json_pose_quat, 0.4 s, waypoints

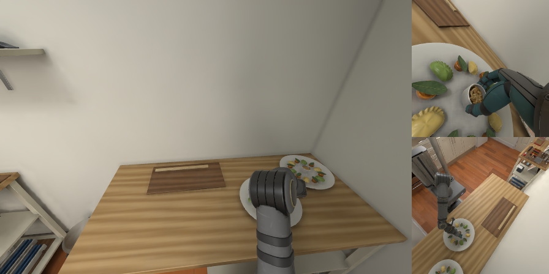R 483 -220 36, 0 0 -100, 100 0 0, 44, tips 13 10 105, 20 67 106, 4 67 105. Base. Camera 29 150 689, 85 -8 -52, -9 -100 0
{"arm": {"position": [0.483, -0.220, 0.036], "rotation": [0.001, 0.708, 0.706, -0.001], "gripper": 0.044, "thumb": [0.013, 0.010, 0.105], "index": [0.020, 0.067, 0.106], "middle": [0.004, 0.067, 0.105]}, "base": [0.000, 0.000, 0.000]}

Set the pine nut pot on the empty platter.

{"arm": {"position": [0.483, -0.219, 0.037], "gripper": 0.047, "thumb": [0.013, 0.008, 0.105], "index": [0.020, 0.069, 0.106], "middle": [0.005, 0.069, 0.106]}}
